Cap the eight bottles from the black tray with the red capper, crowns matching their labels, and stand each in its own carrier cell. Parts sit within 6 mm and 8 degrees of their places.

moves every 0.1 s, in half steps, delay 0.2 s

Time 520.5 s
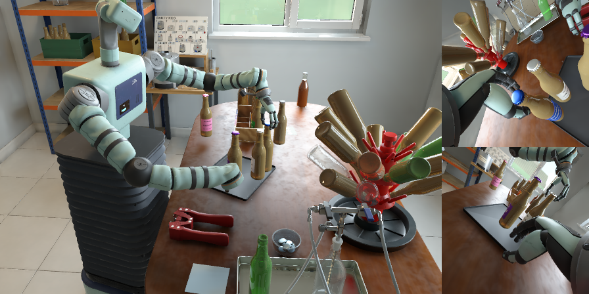C529 R509699534489595529535476591030t512518604i520561605m505561606e439649482 L551668600500600500445500583040t513487605i520435606m506434606e487644667

Lt500496500i500506500m500505500
Lt500495500i500507500m500506500
Lt500495500i500502500m500506500
Lt500495500m500506500
Lt500495499i500505499m500502499
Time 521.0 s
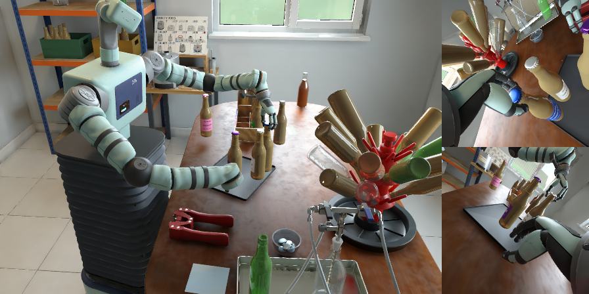C529 R509699534489595529535476591030t512518604i520561605m505561606e439649482 L551669600500600500445500583026t513481605i520443606m506442606e487645667

L497498500t500487497i499510498m499506497
Lt501484495i499511497m499508496
hold
L497492500t501483495i499511497m500509497
L497484500t501482495
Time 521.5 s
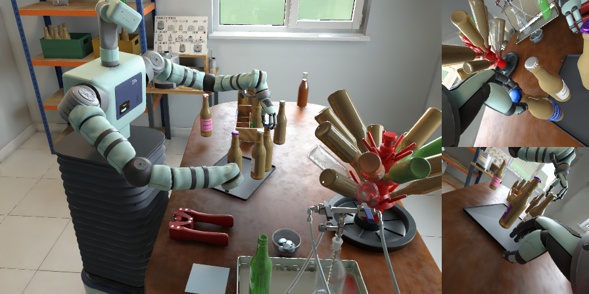C529 R509699534489595529535476591030t512518604i520561605m505561606e439649482 L551669600500600500445500583022t513479605i520445606m505445605e487645667

L497472500t501481495i498512497
L493458502500498500500t502479493i497512496m500510496
L488460509500496500500t503477492i497513495
L486472514500494500500
L483484525500492500500t503477493
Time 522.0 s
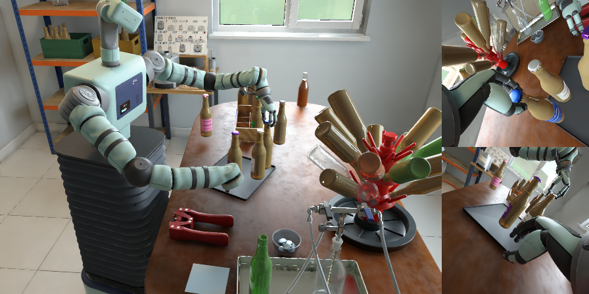C529 R510699534489595529535476591030t512518604i520561605m505561606e439649482 L551665601500600500444500583021t512479604i521446606m505446605e488642668

L478490534500488500500
L473492545500484500500e472504539
L467492555500480500500
L461486566500478500500
L457480573500474500500
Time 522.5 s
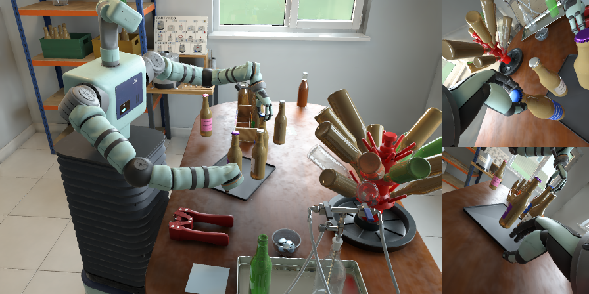C529 R509699534489595529535476591030t512518604i520561605m505561606e439649482 L546662609500600500436500577021t512479605i521446606m506446605e483641677

L457472578502472501500
L456462582502472501500
L456454585500470500500t504477492e439450561
L456448588500470500500
L459450587500470503500
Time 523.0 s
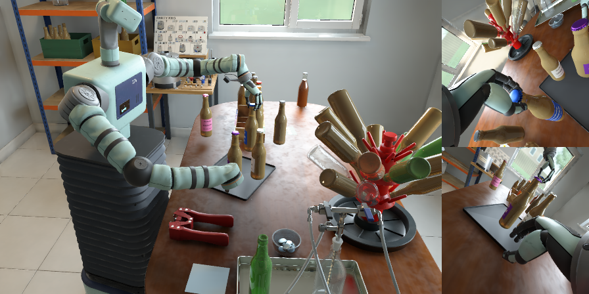C529 R509699534489595529535476591030t512518604i520561605m505561606e439648482 L536657630501600500419501559021t512479605i521446606m506446605e468633696

L461454589500470503500e436466536
L465464590502470501500
L468480592502470501500
L470490593502470501500
L473494593502470501500
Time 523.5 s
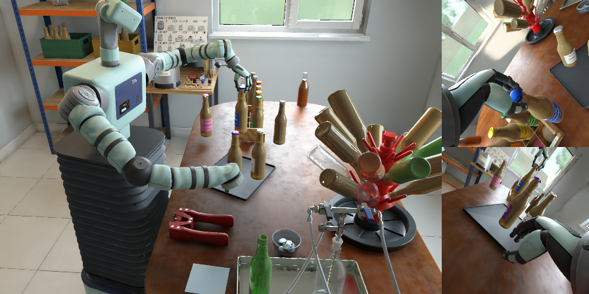C529 R509699534489595529535476591030t512518604i520561605m505561606e439649482 L525647654501600500406501534021t513479605i521446606m506446605e449624708

L479494595502468501500
L482494598502468501500
L489494598503470500500
L494494597503470500500e480518500
L502498598502468501500
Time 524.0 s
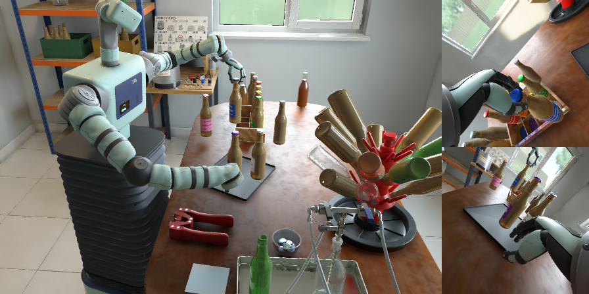C529 R509699534489595529535476591030t512518604i520561605m505561606e439649482 L520646680500600499400500506021t513479605i521446606m506446605e435630712

L510504597500468500500
L518500593500470500500
L523492587502470501500
L527488579503472500500
L531488570501476498500
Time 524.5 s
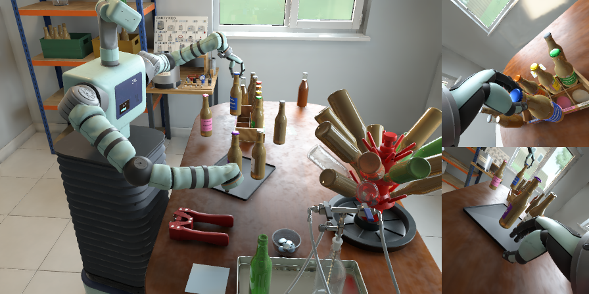C529 R509699534489595529535476591030t512518604i520561605m505561606e440649482 L522647706500600499402500478021t513479605i521446606m506446605e432632711

L530492559501478498500
L526492551503480500500
L520492539503486500500
L516492525501490498500
L509494517500492500500
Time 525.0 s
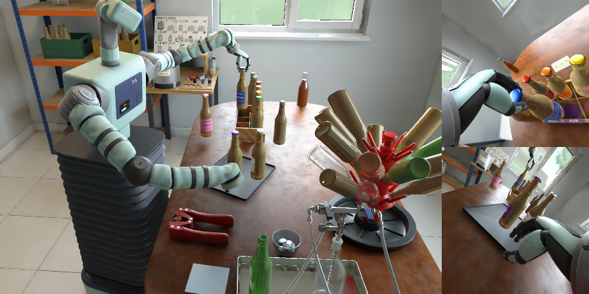C529 R509699534489595529535476591030t512518604i520561605m505561606e439649482 L531647725500600500410500457021t513479605i521446606m506446605e440627711

L504494511
L499492504501498498500
hold
hold
Lt504477492i497514495
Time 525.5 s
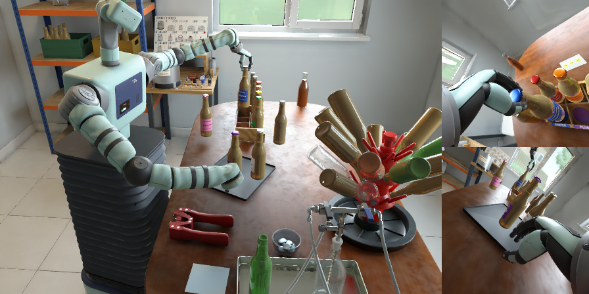C529 R509699534489595529535476591030t512518604i520561605m505561606e439649482 L534647730500600500412500452021t513479605i521446606m506446605e443625710

hold
L497492495
hold
hold
hold
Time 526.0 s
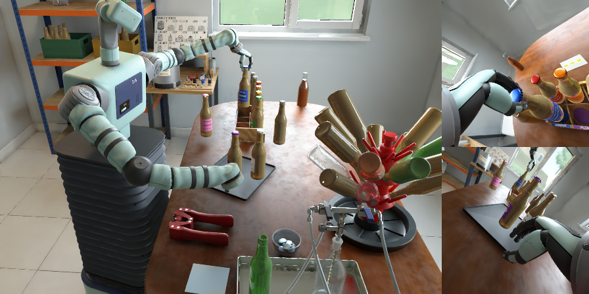C529 R509699534489595529535476591030t512518604i520561605m505561606e439649482 L534647729500600500412500452021t515479605i520446606m506446605e443625710

hold
hold
hold
L495506496
L495522496
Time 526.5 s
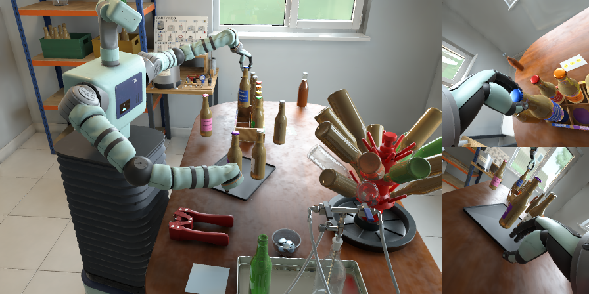C529 R509699534489595529535476591030t512518604i520561605m505561606e439649482 L534647729500600500412500452021t515479605i520446606m506446605e443625710

L496540499t501477492e499534494
L498552499e501538493
L497546498
L497528498
L497512498
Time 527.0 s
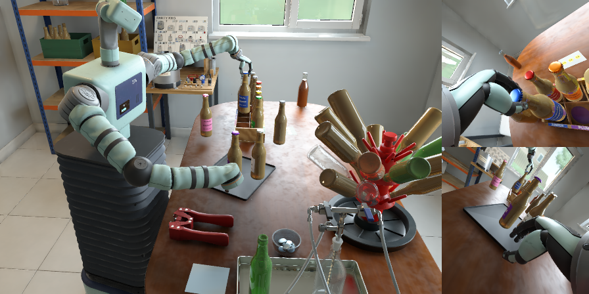C529 R509699534489595529535476591030t512518604i520561605m505561606e439649482 L534657729500600500412500452021t514479605i520446606m506446605e442631709

hold
hold
hold
hold
hold
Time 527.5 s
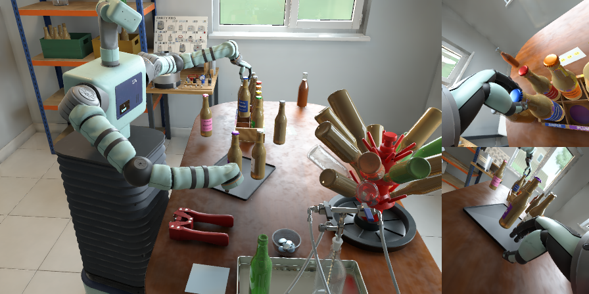C529 R509699534489595529535476591030t512518604i520561605m505561606e439649482 L535662729500600500412500452021t514479605i520446606m506446605e442634709

L496498499
L494506498
L495512496
L497514498
L497510498
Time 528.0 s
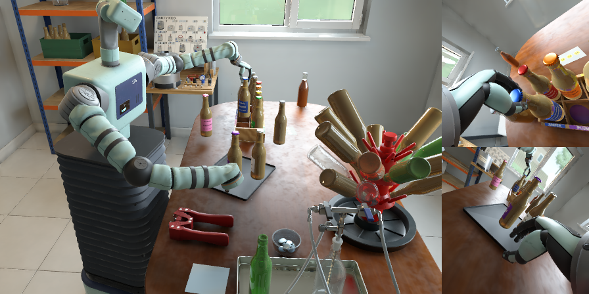C529 R509699534489595529535476591030t512518604i520561605m505561606e439649482 L534663729500600500412500452021t514479605i520446606m506446605e442635709

L497508498t501483495i499511497m499507497
L497502498500498500500t500494499i500504499m500503499
Lt500501500i500499500m500499500
L496490499t500501500i499499500
L496490499t500501500i499498500m500498500
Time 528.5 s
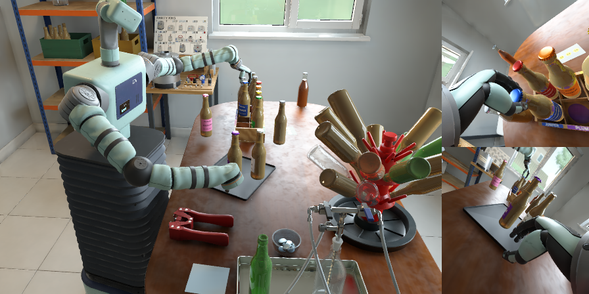C529 R509699534489595529535476591030t512518604i520561605m505561606e439649482 L535668729500600500413500451022t514480605i521445606m505446605e441637708

Lt500502500i499498500m500498500
Lt500505499i500494499m500493499
Lt500509500i500488499m500489500
Lt499508500i500488499m500490500
Lt499505500i500494500
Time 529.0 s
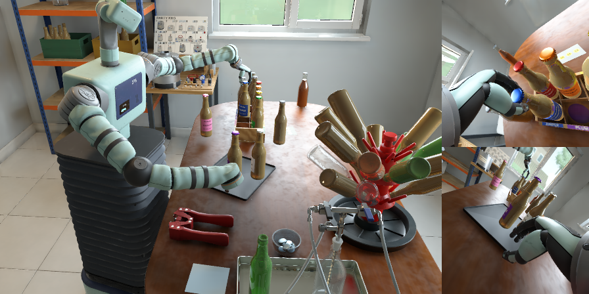C529 R509699534489595529535476591030t512518604i520561605m505561606e439649482 L534667729500600500413500451029t514483605i520441606m505442606e441636708

hold
hold
L498496499
hold
hold
hold
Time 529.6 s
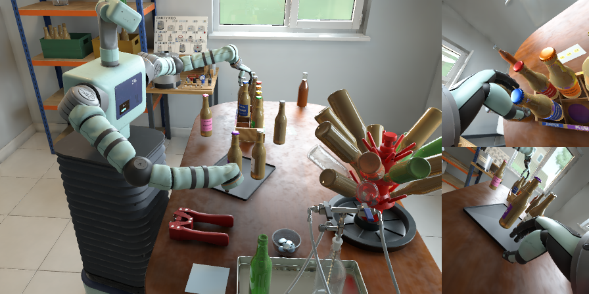C529 R509699534489595529535476591030t512518604i520561605m505561606e440649482 L534667729500600500413500451047t513490604i520431605m506432606e442636708

L498500496t500494500i500505500m500505500
L502504494
L502502494i500505500m500506500
Lt500496500i500505500m500506500
Lt500496500i500505500m500506500
Lt500496500i500506500m500506500
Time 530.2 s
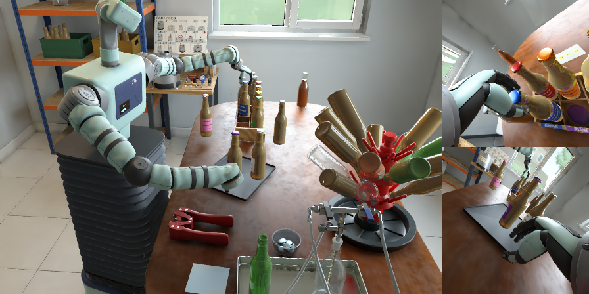C529 R509699534489595529535476591030t512518604i520561605m505561606e440649482 L535668728500600500413500451036t513485605i520436606m505438606e442637708

Lt500496500i500506500m500506500
Lt500496500i500506500m500506500
Lt500498500i500506500m500501500
Lt500501500i500506500m500500499
Lt500495499i500502499m500505498
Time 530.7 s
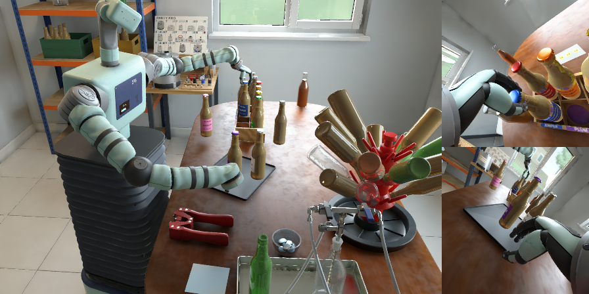C529 R509699534489595529535476591030t512518604i520561605m505561606e440649482 L535668728500600500413500451024t513481605i520445606m506444606e442637708

Lt501486497i499505498m500508497
Lt501481495i499506497m499509497
Lt501483496m499509497
Li499507498
L496492499
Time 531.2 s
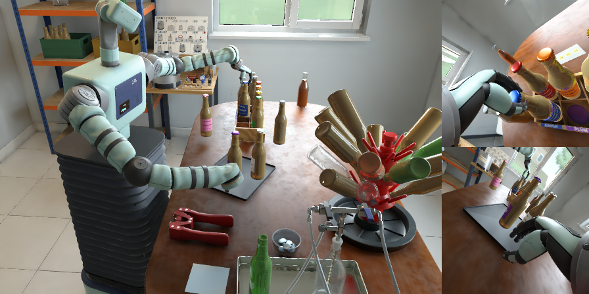C529 R509699534489595529535476591030t512518604i520561605m505561606e440649482 L535668728500600500413500451021t513480604i520447605m505445605e442637708

L496488499
L496486499
Lt501482495i498508498m500510496
L496488499t501480494i498509497m500512495
Lt502478493i498510497
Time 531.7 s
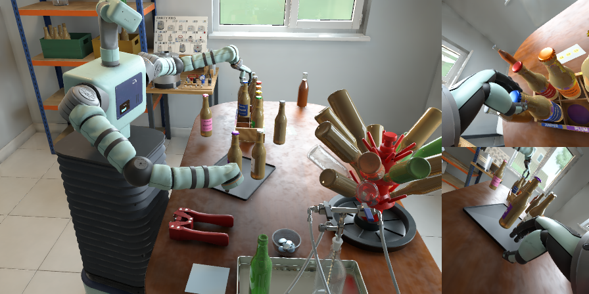C529 R509699534489595529535476591030t512518604i520561605m505561606e439649482 L535667729500600500413500451021t513480605i520447605m505445606e442636708

L496490499
Lm499512495
L496494502
L494496501
L496496499
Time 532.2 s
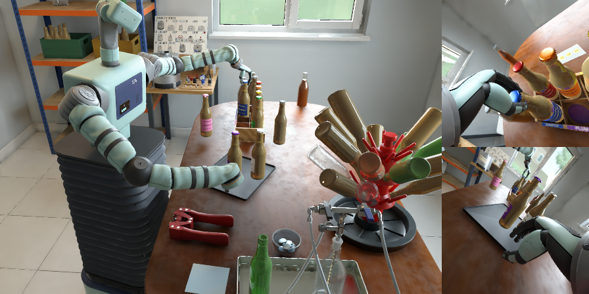C529 R509699534489595529535476591030t512518604i520561605m505561606e439649482 L535667729500600500413500451021t513479605i520447605m506445606e442636708

L497496498t501483495i499508497m500509496
Lt500494499i500503499m500503499
Lt500501500i500499500m500499500
Lt500501500i500498500m500499500
L496492499t500501500i500498500m500498500
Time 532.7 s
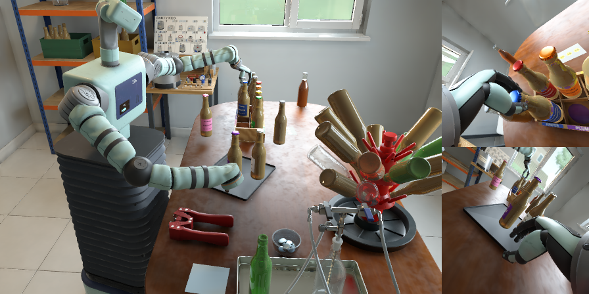C529 R509699534489595529535476591030t512518604i520561605m505561606e439649482 L535668729500600500413500451022t513480605i520447605m506445606e441637708

Lt500501500i500497500m500498500
Lt500505500i500493500m500494500
Lt500509499i500488500m500489499
Li500489500m500490499
Lt500504500
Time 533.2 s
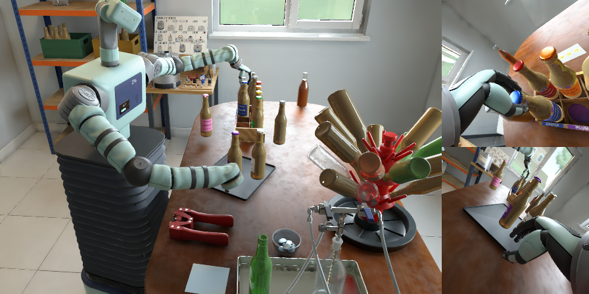C529 R509699534489595529535476591030t512518604i520561605m505561606e440649482 L534667729500600500413500451032t513484605i520441605m506440606e441636708

hold
hold
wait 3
R491486488497508500500 L497478498
R485474478494516501500 L497460495500502500500
R478464467494524501500 L493448479500510500500
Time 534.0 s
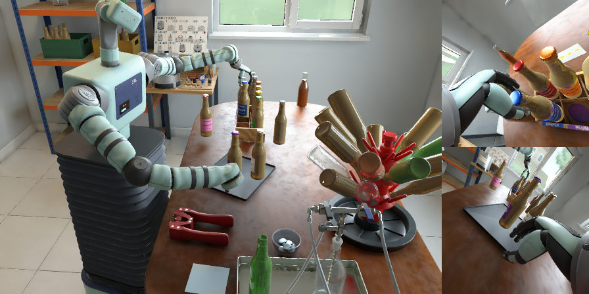C529 R509699534489595529535476591030t512518604i520561605m505561606e440649482 L534667729500600500413500451046t513490605i520432605m506431605e441636708

R474456459493532502500 L491444460500520500500
R472452455492534501500 L490452436500528500500
R472452455492534501500 L490464419498534499500
R472452458492534504500 L488476412497536500500
R474452459492534504500 L488480409499538502500
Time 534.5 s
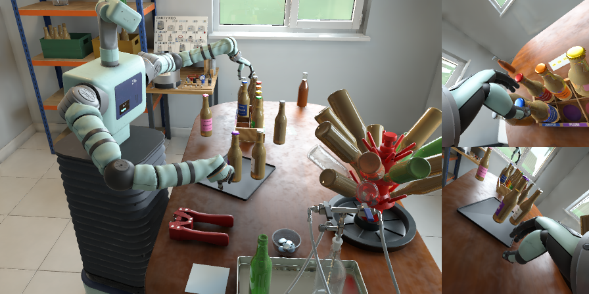C529 R504690525495597524557483581030t512518604i520561605m505561606e428641467 L533655721500600501407500463046t513490605i520432605m506431605e440632710

R473454456490532503500 L488484409500538500500
R473454456490534503500 L486486408498538499500
R473452456490534503500 L487486406497538500500e510500497
R473452456493534502500 L487488406499536502500e517502495
R473452456493534502500 L487492406499536502500
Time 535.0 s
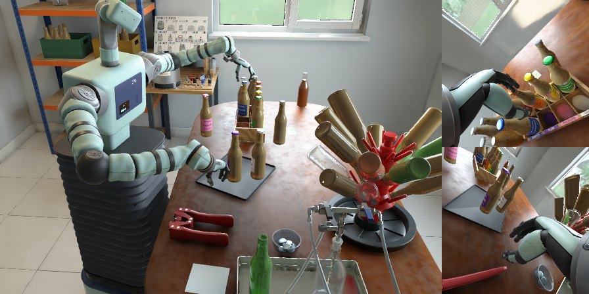C529 R497677513499599516580491559030t512518604i520561605m505561606e417626456 L530651696500600501400500498046t513490605i520432605m506431605e439631710

R473454456490534503500 L487494406497538500500
R473454456490534503500 L487494406497538500500
R472452458492534504500 L487494406500538500500
R472452458492534504500 L487496406498538499500
R474454459490532503500 L487498406497538500500e538498487
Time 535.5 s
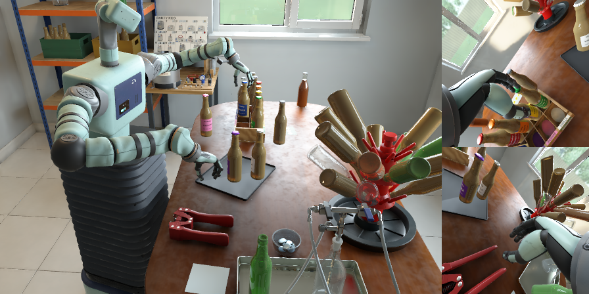C529 R490665501501600508595496530030t512518604i520561605m505561606e406613451 L527649671500600500405499532046t513490605i520432605m506431605e444630709

R479462465492526501500 L487500406497538500500e545500482
R486472476494520501500 L489502407497538500500e546498480
R493482487496512502500 L489502407497536500500e550502476
L487504406498536499500e555510469
L487504406498538499500e557518463
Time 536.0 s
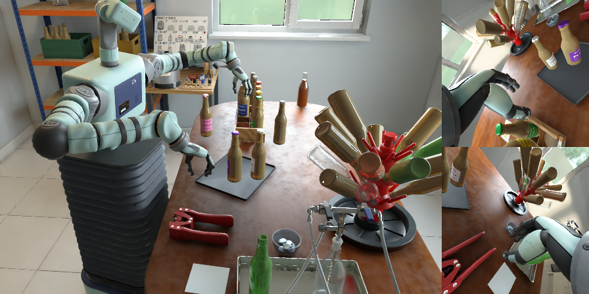C529 R485655491501600500600499504030t512518604i520561605m505561606e398604450 L524650645500600501423499563046t513490605i520432605m506431605e454628706

R497498500 L489506407497538500500e560522456
L489506407497538500500e562524450
L487508406500538500500e563530443
L487508406498536499500e559534435
L487508406497536500500
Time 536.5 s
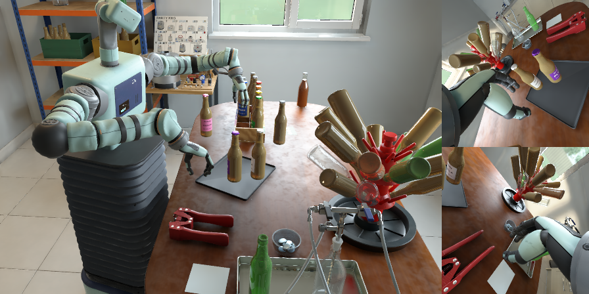C529 R484654490500600499600500502030t512518604i520561605m505561606e398603450 L521652620499600500449499586046t513490605i520432605m506431605e470632695

L489510407497538500500
L488510409498538499500
L488508412500536500500
L489506417500532500500
L490502436498526499500e525516436
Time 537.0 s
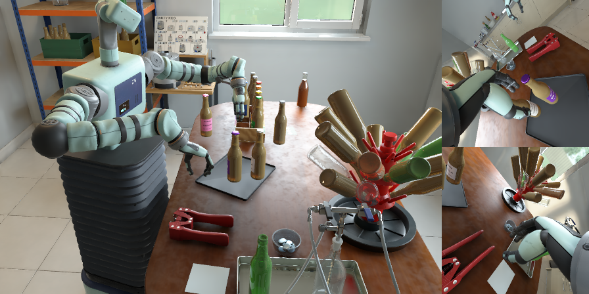C529 R484654490500600499600500502030t512518604i520561605m505561606e398603450 L518655594499600500482500598046t513490605i520432605m506431605e484639676

L491498457498518499500
L493498479498508499500
L498498496
hold
hold
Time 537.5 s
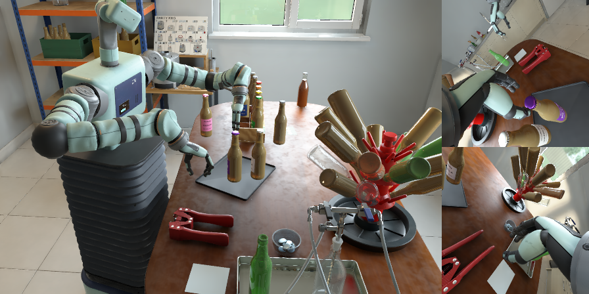C529 R484654490500600500600500502030t512518604i520561605m505561606e398603450 L516657579500600501503499600046t513490605i520432605m506431605e491641662

hold
hold
L498498503
L499498504
hold
hold
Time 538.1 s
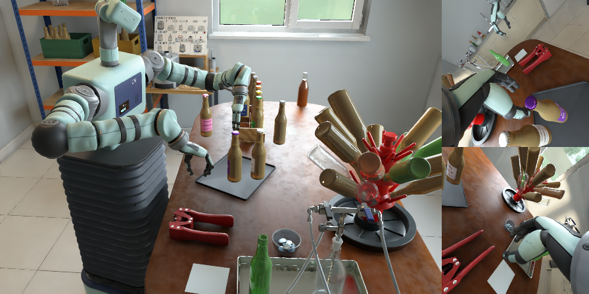C529 R484654490500600500600500502030t512518604i520561605m505561606e398603450 L517657579500600500503500600046t513490605i520432605m506431605e491641662

hold
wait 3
L495510503
L493524505
L495536503
L496544505t500496500i500503500m500503500
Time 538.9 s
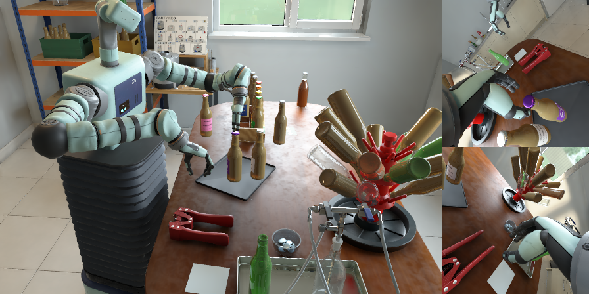C529 R484654490500600500600500502030t512518604i520561605m505561606e398603450 L516659579500600500503500600046t513490605i520432605m506431605e490642662

L498540503t500493500i500505500m500505500
L499530502i500505500m500505500
L499514502t500495500i500505500m500505500
L497502500t500496500i500505500m500505500
Lt499496500i500506500m500505500
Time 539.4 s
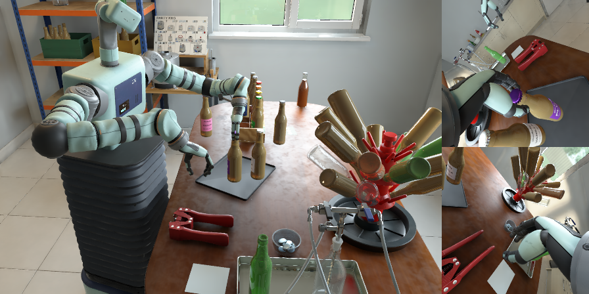C529 R484654490500600500600500502030t512518604i520561605m505561606e398603450 L516669580500600500503500600036t513484605i520436605m506436605e487649663

Lt499496500i500506500m500505500
Lt500495500i500506500m500505500
Lt500495500i500501500m500505500
Lt500496499i500503499m500501499
Lt501487497i499507498m500505498
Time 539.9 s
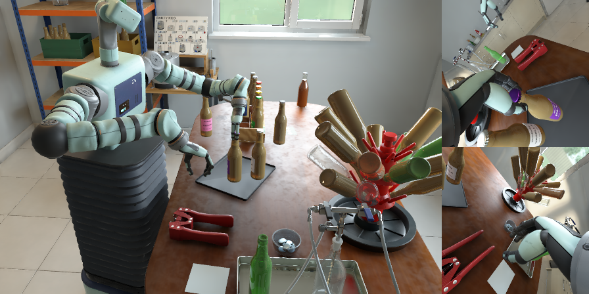C529 R484654490500600500600500502030t512518604i520561605m505561606e398603450 L516669580500600500503500600024t513480605i520443606m506443605e487649663

Lt502480493i498511496m499509496
Lt502478492i498512496m499510496
Li498513497m499511496
L499488502t502479493
L498476503i498513496
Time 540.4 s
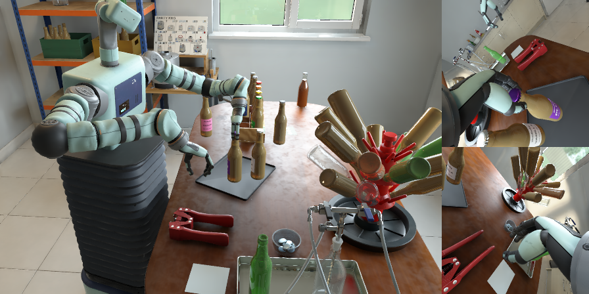C529 R484654490500600500600500502030t512518604i520561605m505561606e398603450 L516669580500600500503500600021t513477604i520444605m505444605e487649663

L496462505
L498456509e510482500
L499466514500498500500
L498482522500496500500
L500492536500494500500
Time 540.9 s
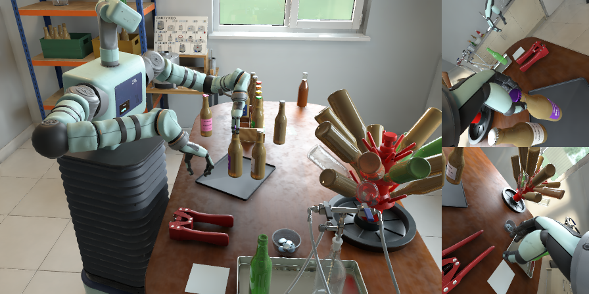C529 R484654490500600500600500502030t512518604i520561605m505561606e398603450 L516663581500600500503500600021t513478604i520445605m504444605e488646664

L501494547500492500500
L500494558500492500500
L500494568500490500500
L498494577500486500500
L497494584500486500500e456494559
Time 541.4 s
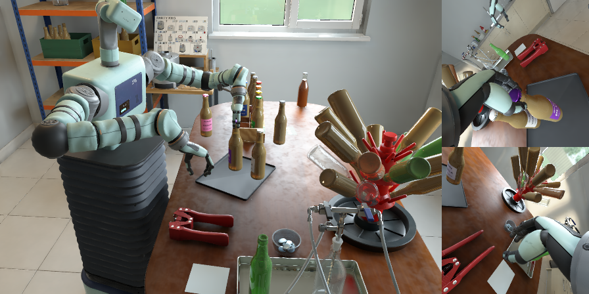C529 R484654490500600500600500502030t512518604i520561605m505561606e398603450 L517662593500600500496500600021t513478604i520445605m504444605e484644673

L496492589500486500500
L495488593502484501500
L495478593502484501500
L495470593502484501500
L495462593501484498500e447468548
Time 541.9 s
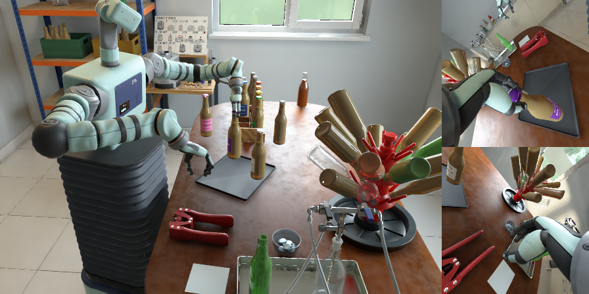C529 R484654490500600500600500502030t512518604i520561605m505561606e398603450 L517661617500600499482500598021t513478604i520445605m504444605e471641691

L495454593501484498500
L497450594502484501500
L497450594502486501500
L498458593502486501500
L500468594502484501500e462496516
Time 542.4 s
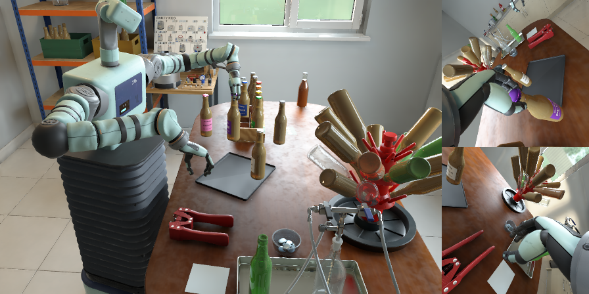C529 R484654490500600500600500502030t512518604i520561605m505561606e398603450 L516651643500600499467501595021t513478604i520445605m504444605e456631704

L500482594502484501500e466508511
L503492594500484500500e470506509
L505494593503484500500
L508494593503484500500
L511496593502482501500
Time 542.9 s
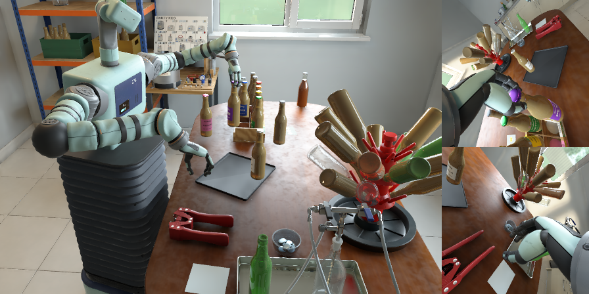C529 R484654490500600499600500502030t512518604i520561605m505561606e398603450 L518646669500600499454501589021t513478604i520445605m504444605e445630709

L515494591500482500500
L518494588501484498500t501479493m501510496
L521494583503486500500
L526494574503486500500
L529494564501486498500
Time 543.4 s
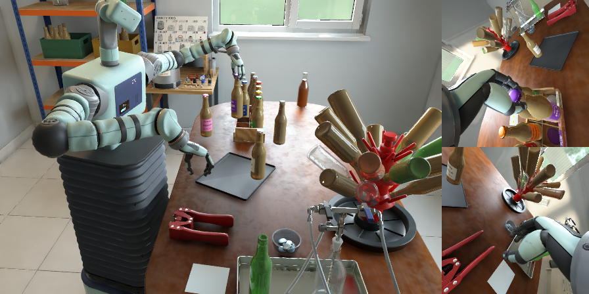C529 R484654490500600499600500502030t512518604i520561605m505561606e398603450 L522646694500600499441501581021t512478604i520445605m505444605e443628710

L527494549500490500500
L526494538502492501500
L522494527503492500500
L516494518501494498500
L510492510
